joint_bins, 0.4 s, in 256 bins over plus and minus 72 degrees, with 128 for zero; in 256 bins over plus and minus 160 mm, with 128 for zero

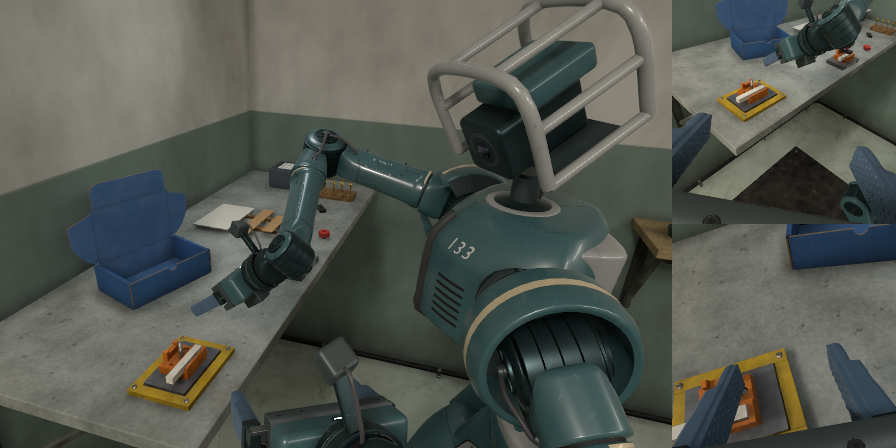R joints 106 19 -111 111 -130 91 116, 524 -82 112, 74 -27 -61, -34 -94 0, 66. L joints -19 56 53 131 126 -76 138, 319 277 237, 43 -84 -34, -90 -41 -14, 110. Torso joints 338. Base. Camera 275 639 585, 3 -92 -39, -100 -5 4

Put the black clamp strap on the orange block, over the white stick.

136 156 123 148 127 131 128 150 128 128 128 128 128 128 128 255 128 128 128 128
